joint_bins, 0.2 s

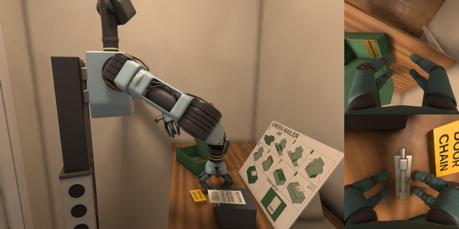R joints 55 44 -92 93 62 -66 -101, 423 -199 787, 0 0 -100, -92 40 0, 47, tips 19 -32 117, 19 31 118, -19 31 118, -19 -32 118. L joints 50 77 -78 129 56 -60 -26, 394 244 915, 27 -14 -95, -8 98 -17, 34, tips 19 25 131, 19 -25 131, -19 -25 131, -19 25 131. Torso joints 780. Base. Camera 19 -887 1260, 30 94 -19, 95 -31 -1

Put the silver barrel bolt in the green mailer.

126 126 128 123 127 131 127 91 128 130 125 128 124 124 128 124 124 128 132 124 128 128 128 128 128 128 128 79 128 128 128 128 128 128 128 128 128 128 128 128 128 128 128 128
